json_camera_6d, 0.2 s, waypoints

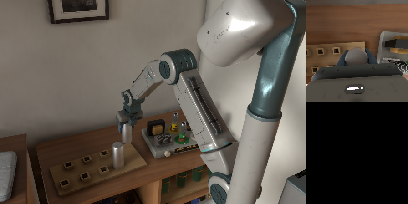R -125 121 1353, -22 64 73, 85 -23 46, 50. Base. Camera 921, 3 -87 -50
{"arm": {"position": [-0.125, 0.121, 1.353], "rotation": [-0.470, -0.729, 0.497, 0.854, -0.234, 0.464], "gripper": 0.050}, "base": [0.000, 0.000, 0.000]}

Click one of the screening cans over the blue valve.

{"arm": {"position": [-0.095, 0.078, 1.345], "rotation": [-0.428, -0.740, 0.519, 0.880, -0.211, 0.425], "gripper": 0.040}, "base": [0.000, 0.000, 0.000]}
